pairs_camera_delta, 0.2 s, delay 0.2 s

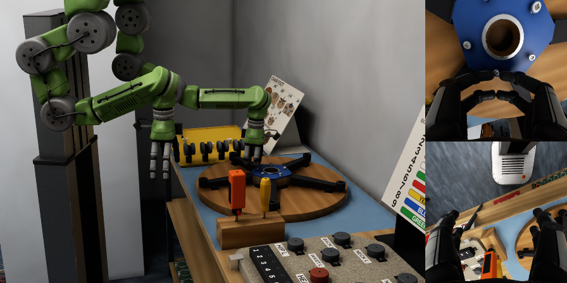R -138 75 1556, 1 95 32, 15 -31 94, 126, tips 18 -74 147, 18 74 147, -18 74 147, -18 -74 147. L 146 88 1934, -5 95 32, -24 30 -92, 7, tips 19 12 131, 18 -11 132, -18 -8 130, -18 8 130. Base. Camera 782, -1 -95 -32

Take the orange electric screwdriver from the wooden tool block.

R: position x=+0 y=+0 z=+0 rotation rx=+0.1 ry=+0.0 rz=+0.0 | L: position x=+0 y=-12 z=-3 rotation rx=+0.1 ry=+0.0 rz=+0.0 grip=+12 thumb thumb_x=+0 thumb_y=+5 thumb_z=+0 index index_x=+0 index_y=-6 index_z=+0 middle middle_x=+0 middle_y=-9 middle_z=+1 ring ring_x=+0 ring_y=+8 ring_z=+1 | base forward=+0 left=+0 turn_left=+0.0
